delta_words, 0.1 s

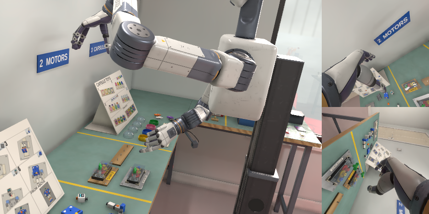R 8 539 1158, -83 54 15, -20 -3 -98, 39, tips 15 10 125, 15 84 126, 6 43 74, -10 40 66, -21 39 60. L -219 174 1143, 0 100 0, 98 0 -19, 96, tips 15 12 123, 21 -106 124, 4 -106 125, -13 -107 122, -28 -104 102. Camera 688, 4 30 95, 99 -13 0

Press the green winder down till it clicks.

R right 23 up 29 near 4 tipaway 0 open 1t500500500i500500500m500500500r500500500l500500500 L right 0
